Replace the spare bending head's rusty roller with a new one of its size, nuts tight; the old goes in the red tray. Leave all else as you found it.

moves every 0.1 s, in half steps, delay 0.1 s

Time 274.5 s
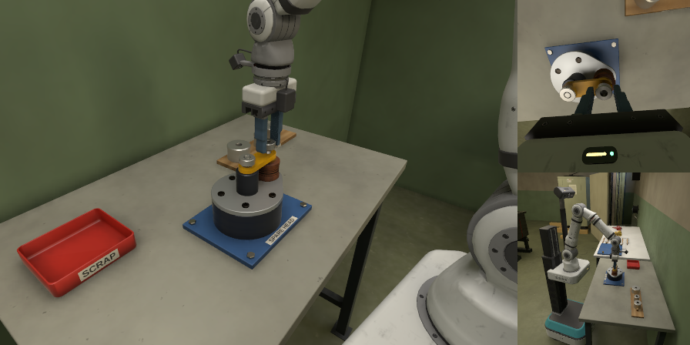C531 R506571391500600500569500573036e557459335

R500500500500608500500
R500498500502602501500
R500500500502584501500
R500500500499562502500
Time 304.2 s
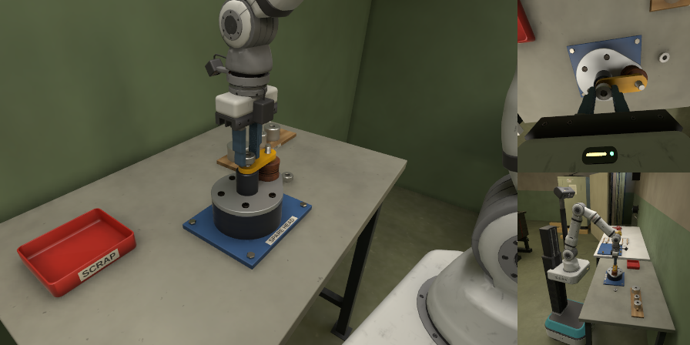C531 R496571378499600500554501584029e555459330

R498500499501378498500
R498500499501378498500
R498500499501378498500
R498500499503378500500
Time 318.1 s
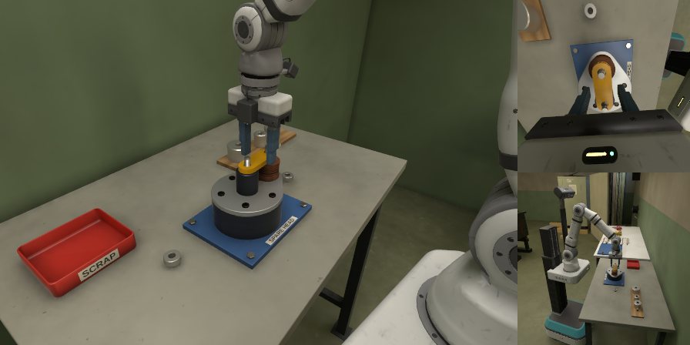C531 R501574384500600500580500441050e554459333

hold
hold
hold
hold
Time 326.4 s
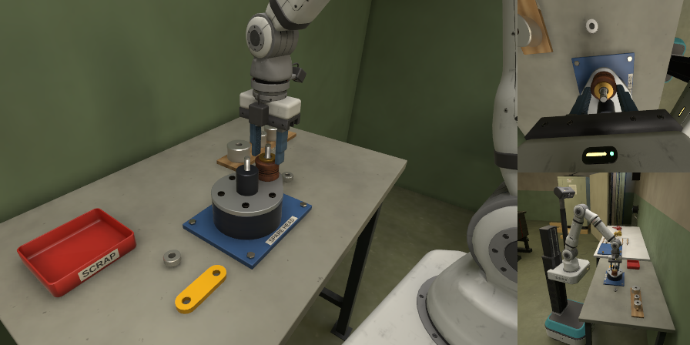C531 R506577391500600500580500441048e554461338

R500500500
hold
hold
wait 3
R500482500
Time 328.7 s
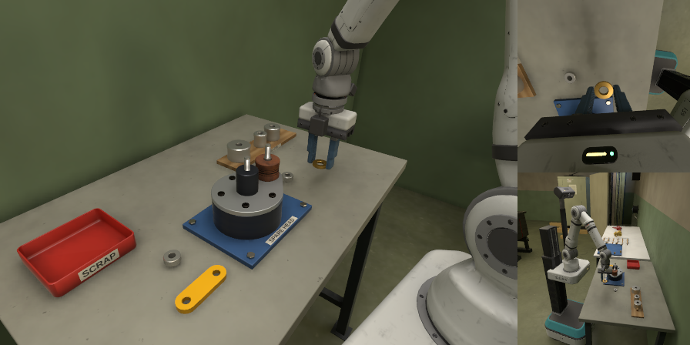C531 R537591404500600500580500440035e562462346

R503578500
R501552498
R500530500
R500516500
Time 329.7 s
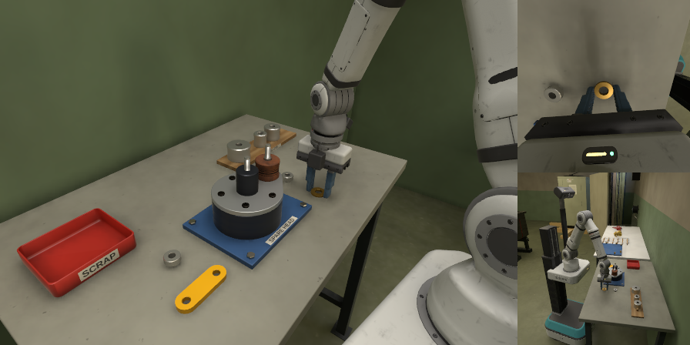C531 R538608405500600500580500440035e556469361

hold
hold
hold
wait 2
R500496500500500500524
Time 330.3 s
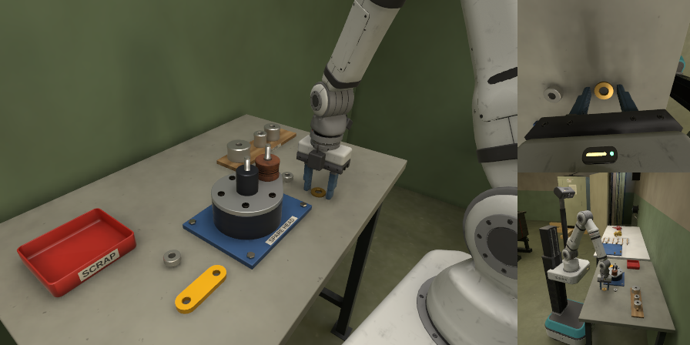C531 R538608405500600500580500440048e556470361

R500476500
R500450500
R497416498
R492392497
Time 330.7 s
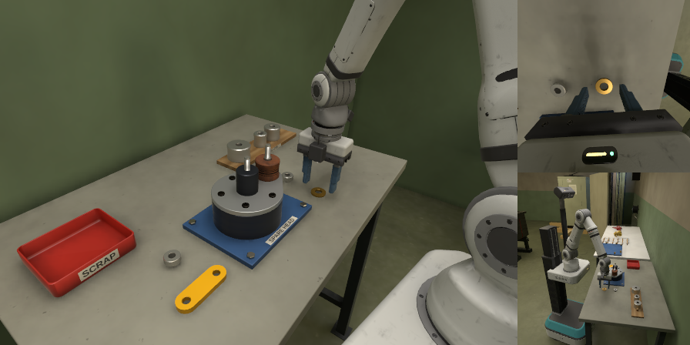C531 R537601404500600500580500440062e558467357

R481378492
R470378486
R454388482
R437406475
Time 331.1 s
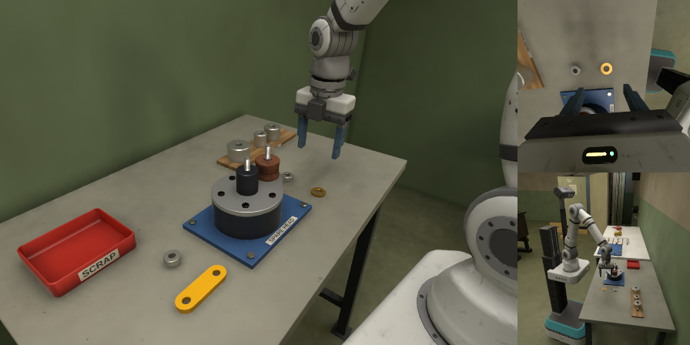C531 R533576402500600501580500441072e564459340

R418434466
R406460463
R406488463
R418508466
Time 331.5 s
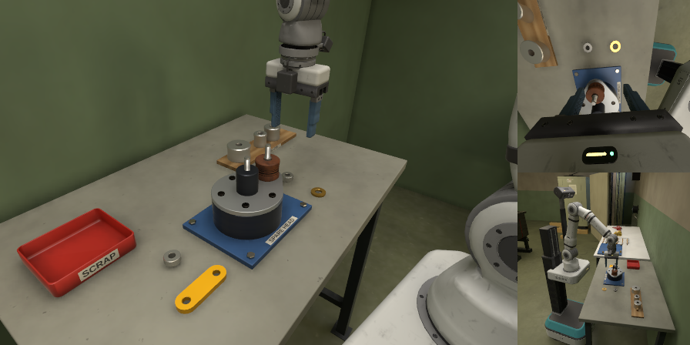C531 R516563395501600501580500441072e563457331

R446528476499500502500
R473544490
R492558497
R498564499499500502492
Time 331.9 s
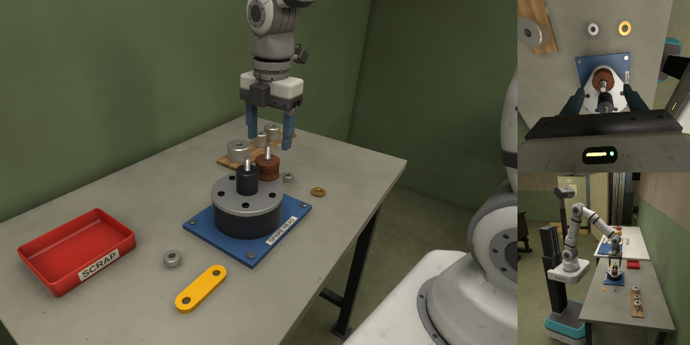C531 R506570391500600500580500441072e558459334

R501556498
R500542500
R500534500
R500532500
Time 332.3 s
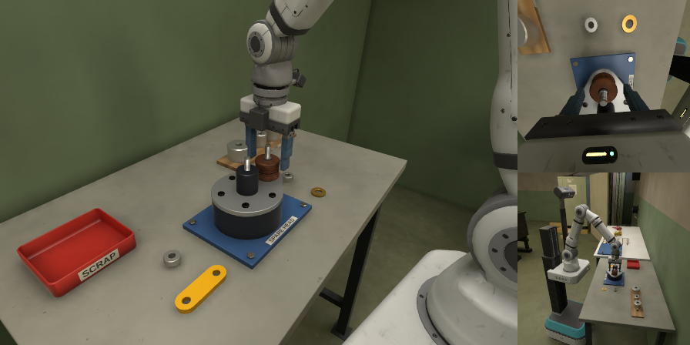C531 R506581391500600500580500441072e553461339

R500520500500500500475
hold
hold
hold
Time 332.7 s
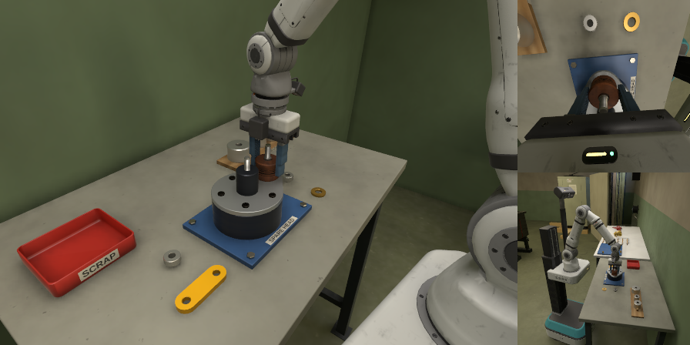C531 R506584391500600500580500441052e551462341

hold
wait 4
R500478500
R500454500
R501432498
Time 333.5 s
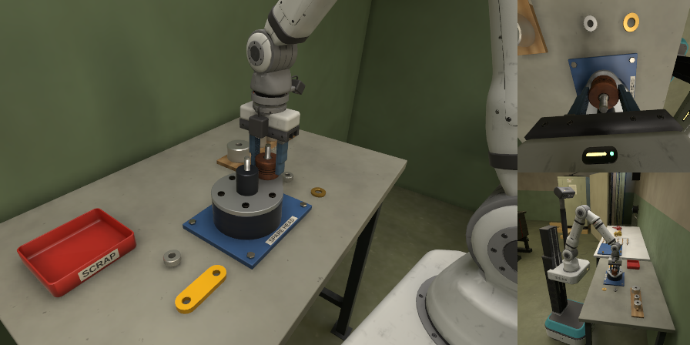C531 R506582391500600500580500441052e552462341

R501420498
R500418500
R498422499
R491436496500494500500
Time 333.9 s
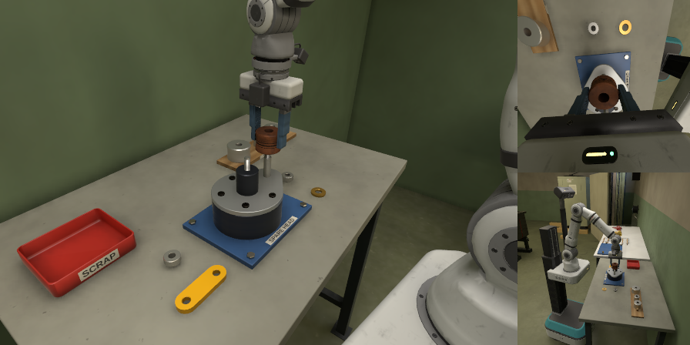C531 R506567391500600500580500441052e558459334

R477448491500486500500
R447462477500472500500
R416474462500460500500
R393484451500452500500
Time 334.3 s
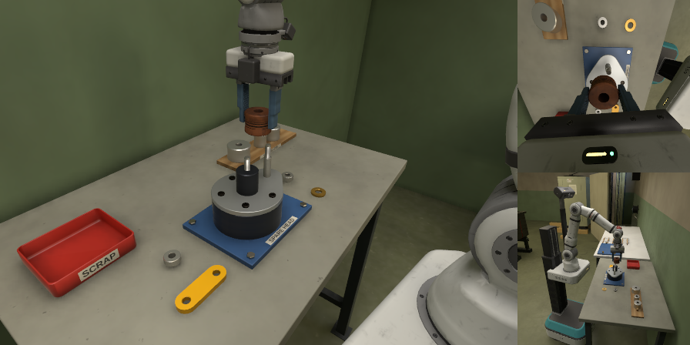C531 R499557388500600500588500453052e559458330

R382490448500450500500
R382496445500448500500
R379500446500446500500
R380506444500446500500
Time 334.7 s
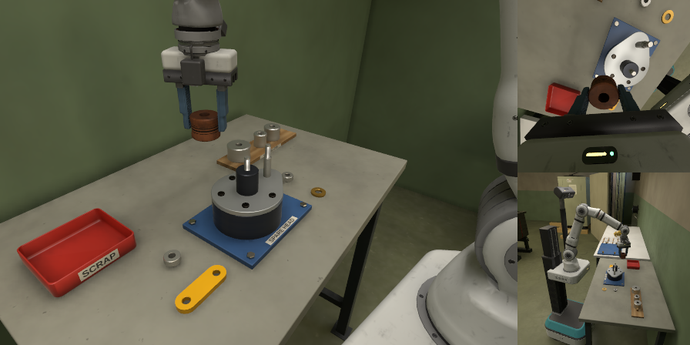C531 R474556377501600500599499488052e548461331

R379510446499446502500
R380516444499446502500
R382522445500446503500
R385534448502446501500
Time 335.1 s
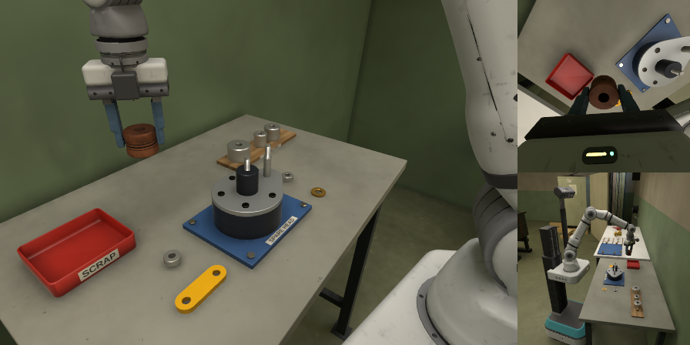C531 R449559365501600500596499527052e532467332

R392546452500446500500
R405558457500450500500
R421568463499454502500
R441578473500456503500
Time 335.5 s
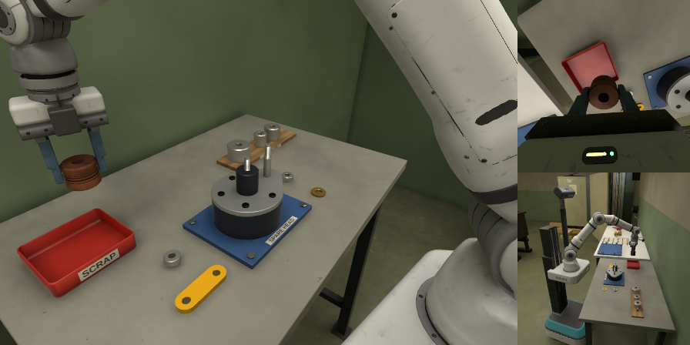C531 R428569356501600500580499560052e514479331

R460584484500460500500
R479574492500470500500
R492554497499480502500
R500526500500488503500
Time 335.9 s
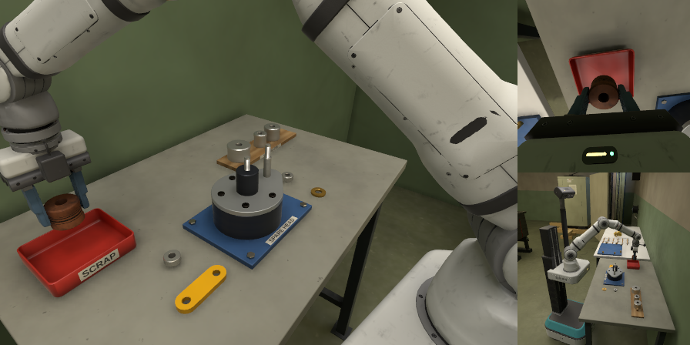C531 R420586352501600500562500578052e503489331

hold
hold
hold
R501496498
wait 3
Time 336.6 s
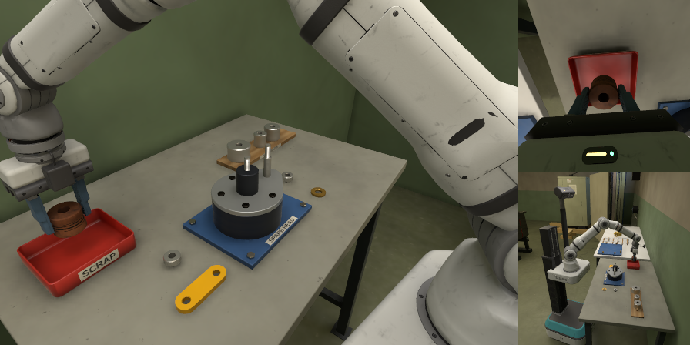C531 R420588352500600500559500580052e502490332

R500516500
R500538500
R502554501
R502552501
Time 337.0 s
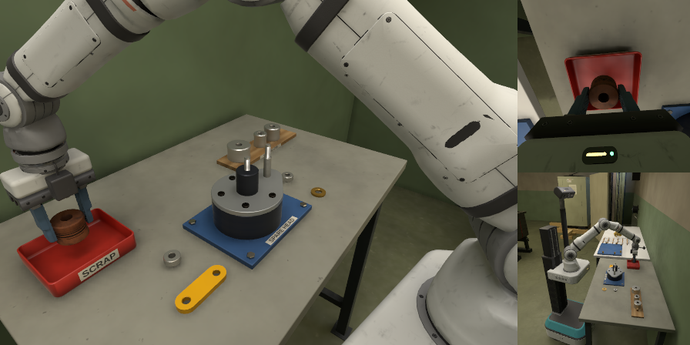C531 R420594352500600500559500580052e501492332

R503540500
R501526498
R501512498
R501504498
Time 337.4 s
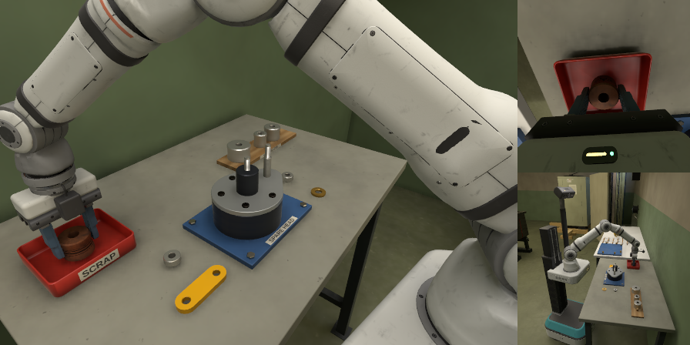C531 R420603352500600500559500580052e498496333

R500500500
hold
hold
R500496500
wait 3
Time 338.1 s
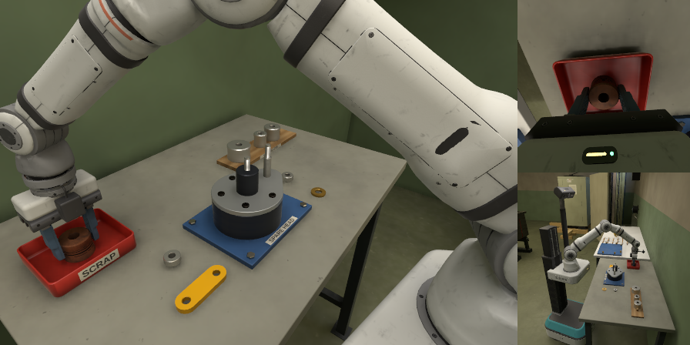C531 R420603352500600500559500580052e498497333

R500500500500500500512
hold
hold
hold
hold
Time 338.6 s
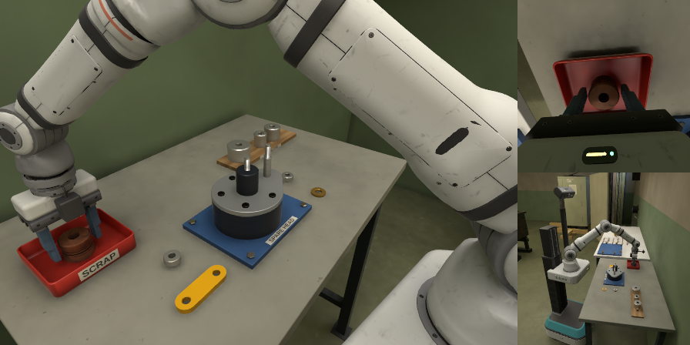C531 R420603352500600500559500580064e497497333

hold
R501492498
R501472498
R503454502500502500508
R507442510500508500500
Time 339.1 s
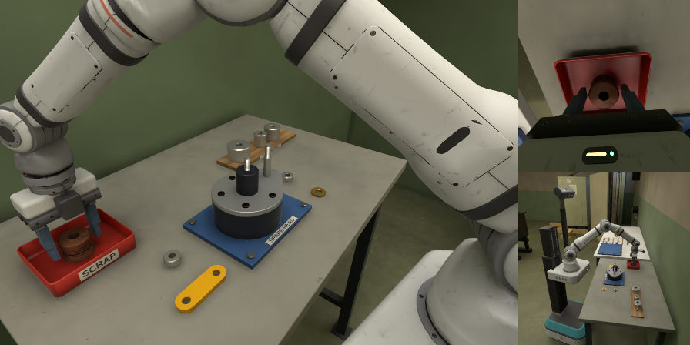C531 R420601352500600500559500580064e498495333

R519442526500514500500
R536444550500522500500
R555452574500530500500
R568462590500534500500
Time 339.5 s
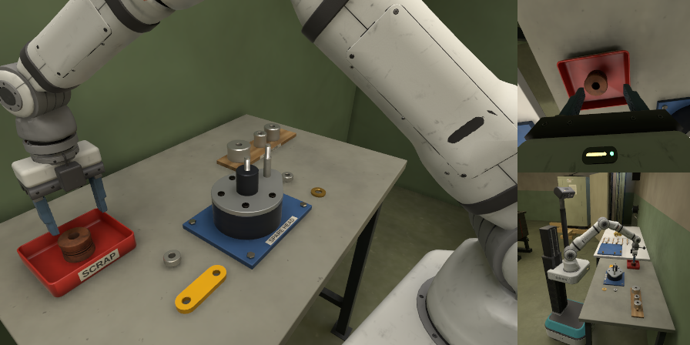C531 R424589358500600500567500574072e504489334

R574472599500536500500
R576478603501538498500
R578482604500538497500
R579486603500536500500
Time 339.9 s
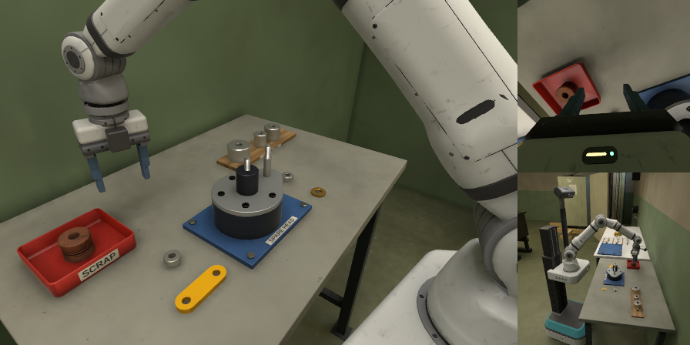C531 R439583378500600500584500554072e514482342

R579490603500536500500
R578492604500536500500
R576492603501536498500
R578494604501536498500
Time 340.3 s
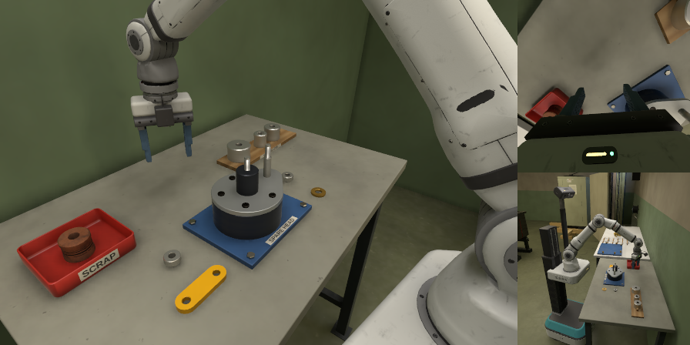C531 R455580399500600499595501531072e523480352

R579494603501536498500
R578496604500536500500
R578498604500536500500
R579500603500538500500
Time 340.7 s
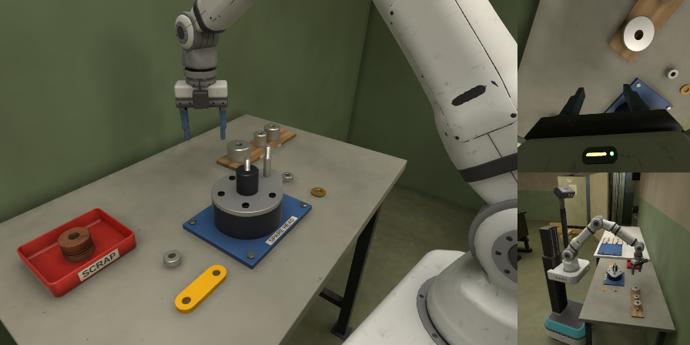C531 R471579421500600500600500505072e530481361

R579500603501538498500
R576500603503536500500
R576502603503536500500
R579504603500536500500
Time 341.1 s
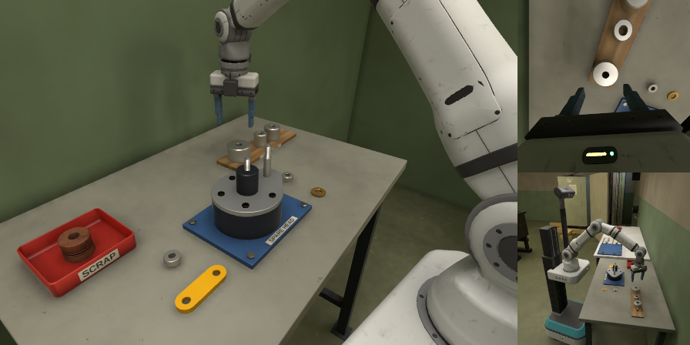C531 R488579443500600500597500478072e536486372

R579506603500536500500
R576510601500536500500
R568514590501532498500
R553520570503526500500
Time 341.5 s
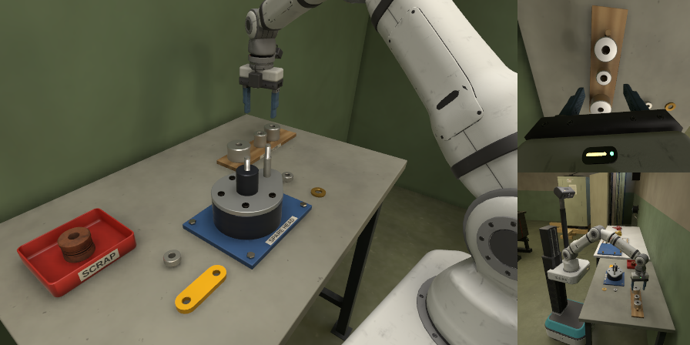C531 R504580465500600499588500453072e542495385

R534526546503518500500
R515534520
R505532506500504500500
R500520500
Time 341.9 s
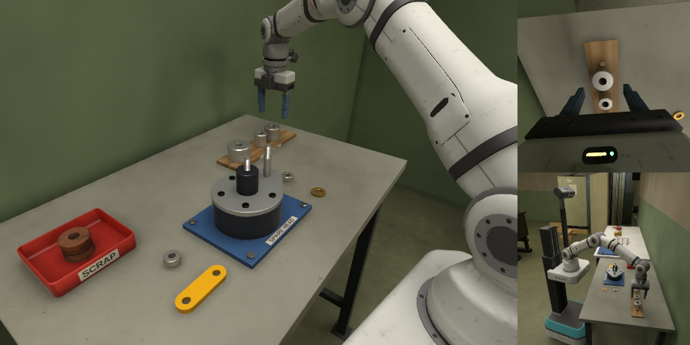C531 R512586476500600500581500441072e545503392

hold
hold
hold
hold
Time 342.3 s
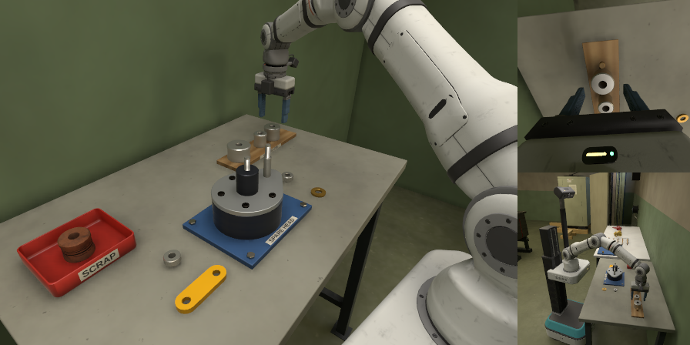C531 R512588476500600500580500440072e545504393

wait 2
R500508500
R500518503
R500526503
R500530503500500500492
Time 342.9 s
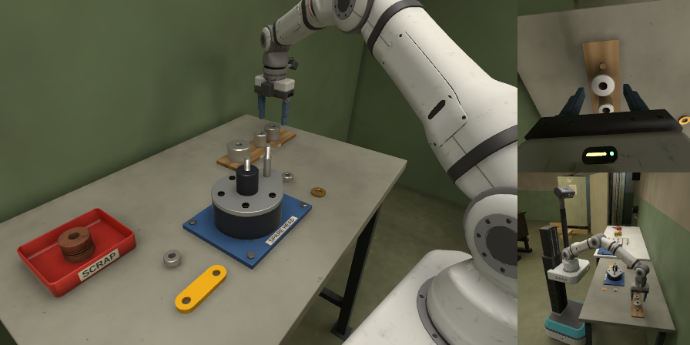C531 R512591476500600500580500440072e545505393

R502532501
R502532501
R500532500
R500532500
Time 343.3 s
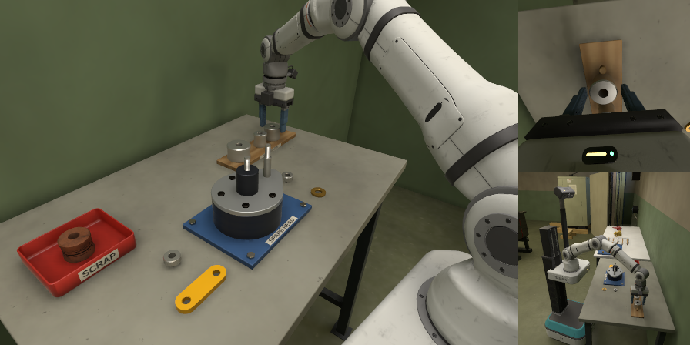C531 R512598476500600500580500440064e544508395

R500522500
hold
hold
R500498500500500500481
hold
